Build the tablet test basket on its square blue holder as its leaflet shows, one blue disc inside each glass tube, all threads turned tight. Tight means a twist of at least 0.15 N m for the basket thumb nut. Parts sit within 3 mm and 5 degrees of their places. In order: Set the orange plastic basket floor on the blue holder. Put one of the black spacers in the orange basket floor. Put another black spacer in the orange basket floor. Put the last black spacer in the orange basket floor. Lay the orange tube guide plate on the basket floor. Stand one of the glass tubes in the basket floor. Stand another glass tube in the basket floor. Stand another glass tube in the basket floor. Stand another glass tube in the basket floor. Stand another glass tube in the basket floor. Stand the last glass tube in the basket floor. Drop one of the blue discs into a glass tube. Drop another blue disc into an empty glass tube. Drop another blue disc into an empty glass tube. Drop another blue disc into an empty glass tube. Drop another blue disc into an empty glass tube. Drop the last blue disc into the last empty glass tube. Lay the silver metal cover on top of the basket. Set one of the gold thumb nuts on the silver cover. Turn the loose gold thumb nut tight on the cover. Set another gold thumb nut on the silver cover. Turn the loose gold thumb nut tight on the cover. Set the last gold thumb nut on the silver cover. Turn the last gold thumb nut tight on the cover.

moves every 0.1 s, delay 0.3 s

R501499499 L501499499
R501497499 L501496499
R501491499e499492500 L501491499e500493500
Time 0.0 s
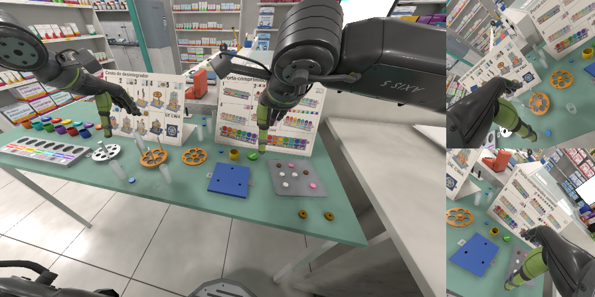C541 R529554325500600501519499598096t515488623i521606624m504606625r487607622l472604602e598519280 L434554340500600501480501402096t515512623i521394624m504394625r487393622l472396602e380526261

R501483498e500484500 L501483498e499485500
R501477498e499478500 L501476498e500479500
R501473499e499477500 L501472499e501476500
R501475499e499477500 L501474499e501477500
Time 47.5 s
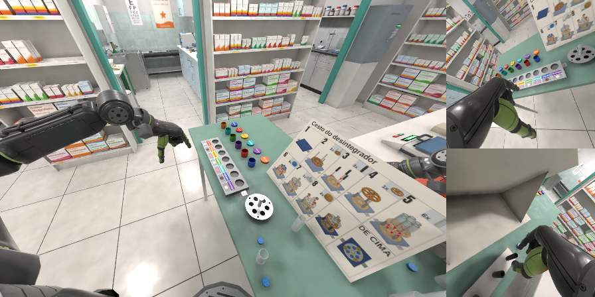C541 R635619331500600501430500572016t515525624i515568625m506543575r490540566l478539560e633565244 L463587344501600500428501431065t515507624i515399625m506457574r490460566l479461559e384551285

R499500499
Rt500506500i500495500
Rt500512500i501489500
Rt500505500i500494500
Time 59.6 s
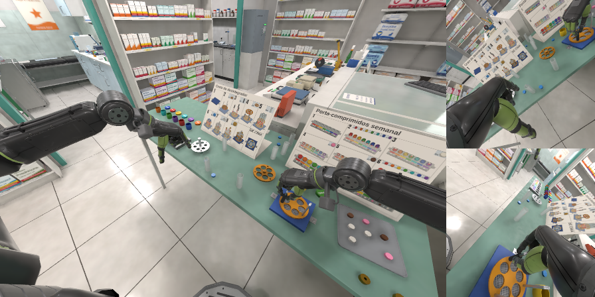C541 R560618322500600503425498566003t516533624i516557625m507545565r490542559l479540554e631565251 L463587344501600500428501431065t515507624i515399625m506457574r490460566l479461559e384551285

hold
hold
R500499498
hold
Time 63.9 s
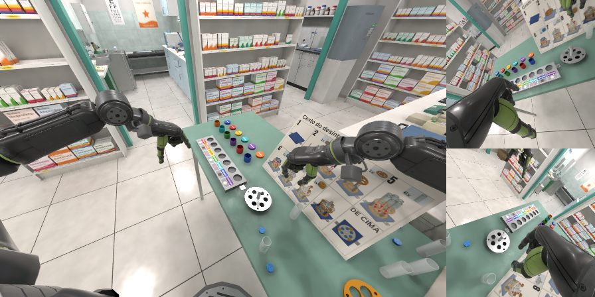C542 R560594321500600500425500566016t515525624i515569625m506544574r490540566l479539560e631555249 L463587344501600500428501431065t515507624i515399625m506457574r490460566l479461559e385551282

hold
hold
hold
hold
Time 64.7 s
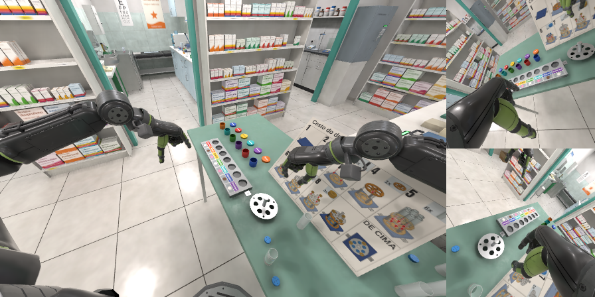C541 R560594322500600501425500566016t515525624i515569625m506544574r490540566l479539560e631555253 L463587345501600500428501431065t515507624i515399625m506457574r490460566l479461559e384551285

hold
R509492501
R520485503
R531477504500501500500
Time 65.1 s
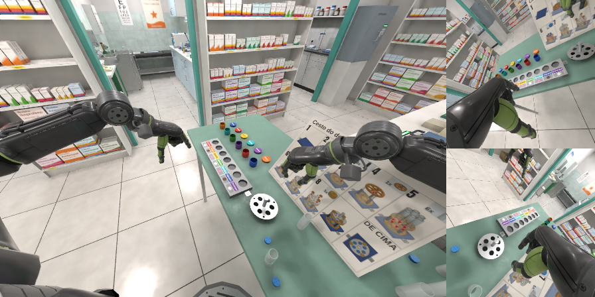C541 R560594322500600501425500566016t515525624i515569625m506544574r490540566l479539560e631555253 L463587344501600500428501431065t515507624i515399625m506457574r490460566l479461559e384551285

R538472505
R543469505500501500500
R544467506500502500500
R544466507
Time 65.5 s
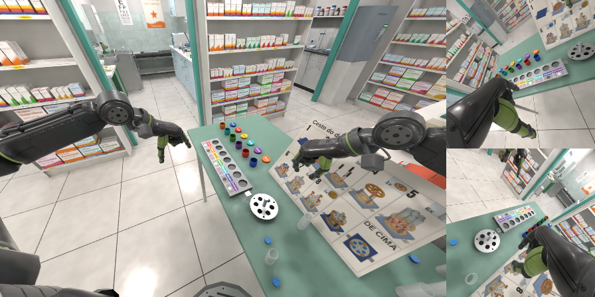C541 R570587323500600501425500566016t515525624i515569625m506544574r490540566l479539560e632553250 L463587344501600500428501431065t515507624i515399625m506457574r490460566l479461559e384551284

R544466507499501500500
R544467507499501500500e498488503
R544468507500501500500e497487505
R547472507e496488507
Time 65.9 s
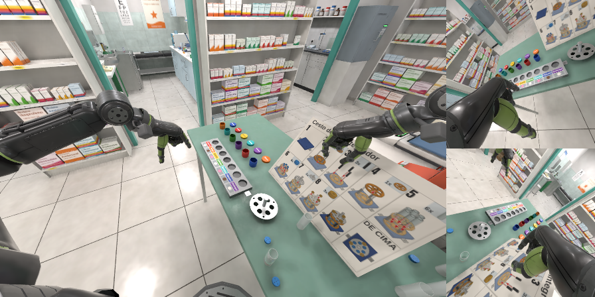C541 R589573327500600501427499568016t515525624i515569625m506544574r490540566l479539560e633551246 L463587344501600500428501431065t515507624i515399625m506457574r490460566l479461559e384551285

R550480506500501499500
R550496504500502499500
R549512502
R543529499500501500500
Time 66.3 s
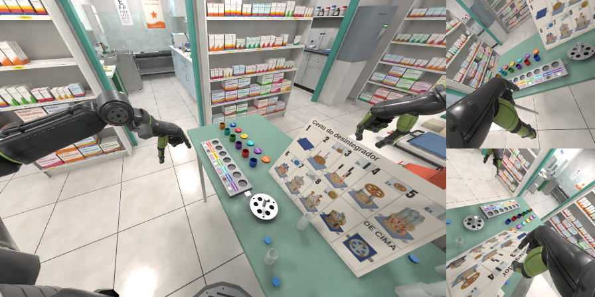C541 R609561330499600500427499569016t515525624i515569625m506544574r490540566l479539560e632546248 L463587344501600500428501431065t515507624i515399625m506457574r490460566l479461559e384552285

R535540497500501500500
R527547494
R521548493500501499500
R518550492e505516488
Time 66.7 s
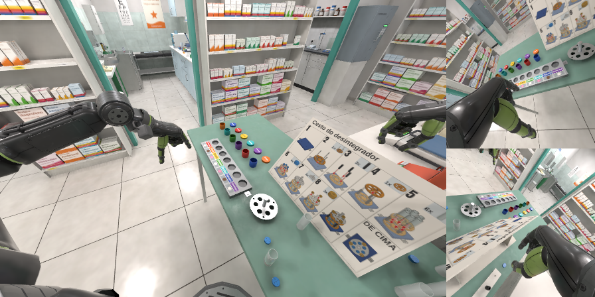C541 R628569330499600500429499570016t515525624i515569625m506544574r490540566l479539560e632547249 L463587344501600500428501431065t515507624i515399625m506457574r490460566l479461559e384551284

R516550492e503514490
R516548491501501500500e503514493
R516545492
R513539493501501499500
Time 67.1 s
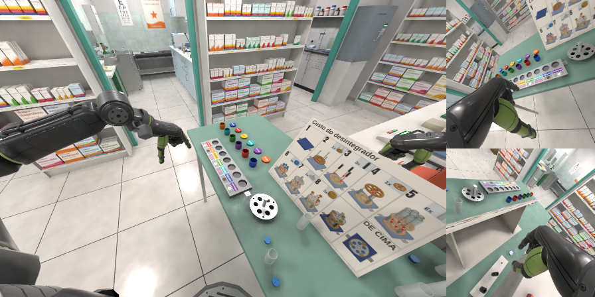C541 R638590328499600500429500571016t515525624i515569625m506544574r490540566l479539560e634554244 L463587344501600500428501431065t515507624i515399625m506457574r490460566l479461559e384551284

R509532495500501499500
R505523497
R501514498
R499506499
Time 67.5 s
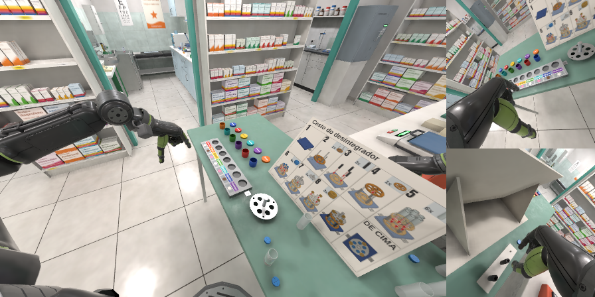C541 R644609325500600501430499572016t515525624i515569625m506544574r490540566l479539560e634560242 L463586344501600500428501431065t515507624i515399625m506457574r490460566l479461559e384551285

hold
hold
hold
hold
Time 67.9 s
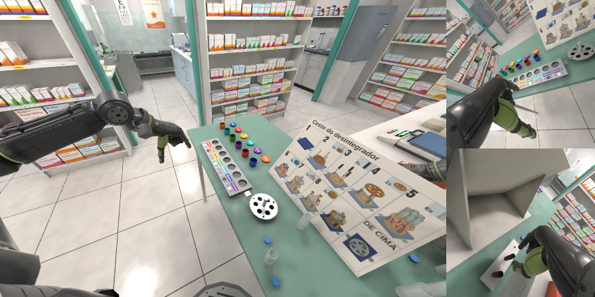C541 R645615325500600500431500572016t515525624i515569625m506544574r490540566l479539560e634563242 L463586344501600500428501431065t515507624i515399625m506457574r490460566l479461559e384551285

hold
R498498499
hold
R499498499
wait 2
R499504500501500500500
R499510500
R499514499
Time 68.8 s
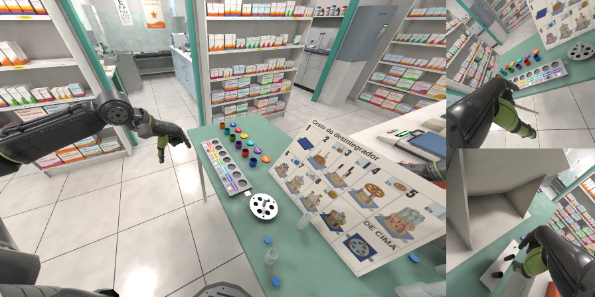C541 R645615325500600500431500572016t515525624i515569625m506544574r490540566l479539560e634563242 L463586344501600500428501431065t515507624i515399625m506457574r490460566l479461559e384551285

R499513499
R499510499
R499506498
R500502499
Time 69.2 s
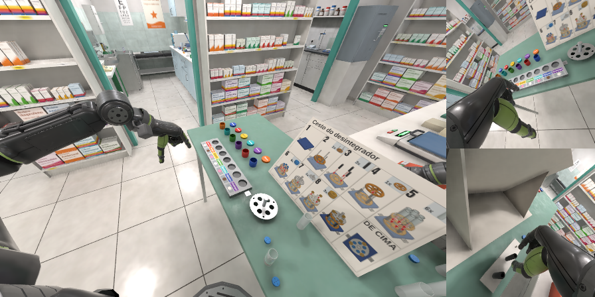C541 R645619325500600501431499572016t515525624i515569625m506544574r490540566l479539560e634564242 L463586344501600500428501431065t515507624i515399625m506457574r490460566l479461559e384551285

R500500499
hold
Rt500506500i500496500
Rt500512500i501490500
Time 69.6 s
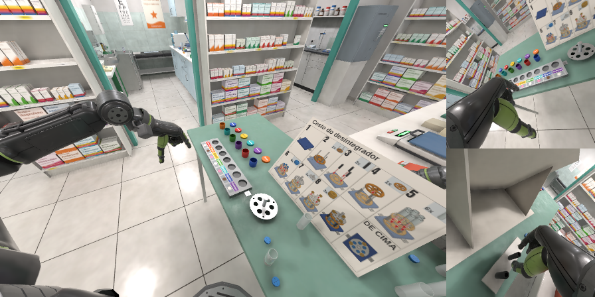C541 R645622325500600501431499572016t515525624i515569625m506544574r490540566l479539560e634566242 L463586344501600500428501431065t515507624i515399625m506457574r490460566l479461559e384551285

Ri501490501
Rt500502500i500499500
Rt500506498i500494498m500500498r500500499l500500499
Rt501510496i501490496m500500497r500500497l500500497
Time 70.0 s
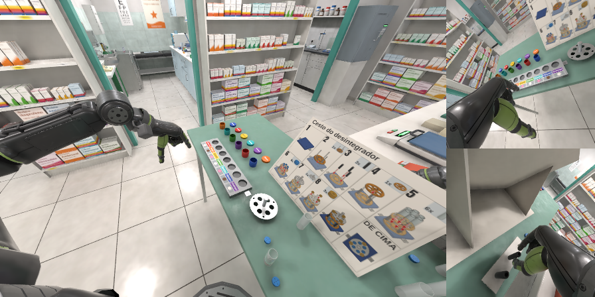C541 R645622325500600501431499572006t515532625i516563625m506544574r490540566l479539560e634566242 L463586344501600500428501431065t515507624i515399625m506457574r490460566l479461559e384551285

Rt501512496i502488496l501500497
Ri502490497m500500497r500500497
Rm500500497r500500497l501501497
Rm500500497
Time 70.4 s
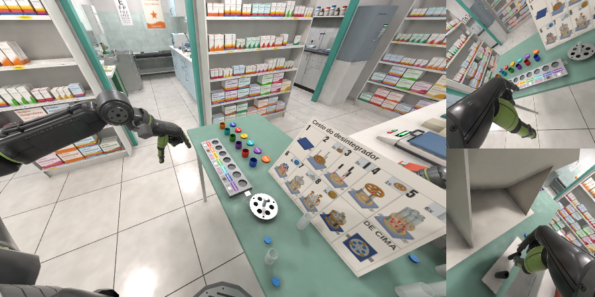C541 R645622325500600501431499572000t515536624i516559625m506544572r490540564l479539558e634566242 L463586344501600500428501431065t515507624i515399625m506457574r490460566l479461559e384551285

Rm500500497r500500497l500500498
R499498499m500500497r500500497l500500498
R499494499
R499487500t502510497m500500497r500501498l500501498
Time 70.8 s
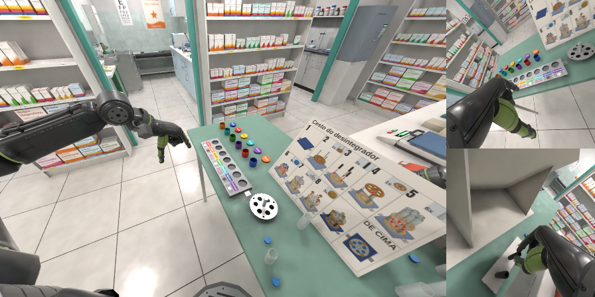C541 R645622325500600501431499572000t514536624i516559625m506544569r490540561l479540555e634566242 L463586344501600500428501431065t515507624i515399625m506457574r490460566l479461559e384551285

R499477501
R498467504500498500500e499488506
R495457511500496500500m500501498r499501499l500501499e496485516
R491451518500495500500e493481526
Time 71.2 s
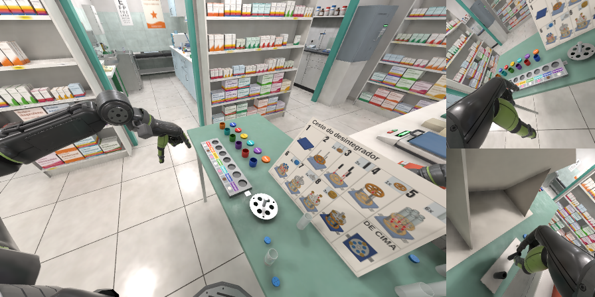C541 R645619325500600501431499572000t514536624i516559625m506544566r491541558l479540552e634565242 L463586344501600500428501431065t515507624i515399625m506457574r490460566l479461559e384551285

R488450523500494500500e488482534
R486451523500493499500t503510497m500500499r500501499e485481537
R483450518499493499500e483477531
R481447512500493500500
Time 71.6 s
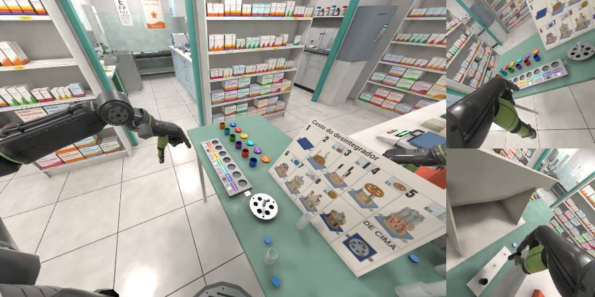C541 R643601331500600501427499568001t515536624i516559625m506545563r490542557l478541551e632559248 L463587344501600500428501431065t515507624i515399625m506457574r490460566l479461559e384551285

R480448505500494500500
R478447502500495500500
R474449499500496500500
R470452496500496500500
